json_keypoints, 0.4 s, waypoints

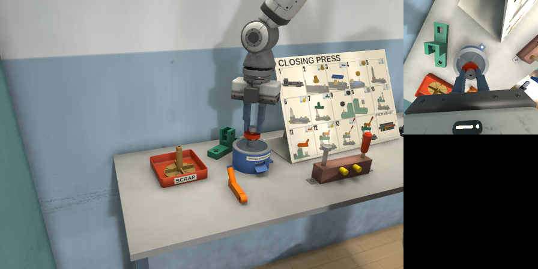R 523 13 112, 0 0 -100, -99 -14 0, 22. Camera 229 680 408, 51 -76 -40, -83 -56 0
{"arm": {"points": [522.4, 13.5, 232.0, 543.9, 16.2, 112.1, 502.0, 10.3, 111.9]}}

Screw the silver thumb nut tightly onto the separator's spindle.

{"arm": {"points": [521.5, 13.0, 231.2, 529.9, 5.4, 111.3, 515.4, 19.8, 111.2]}}
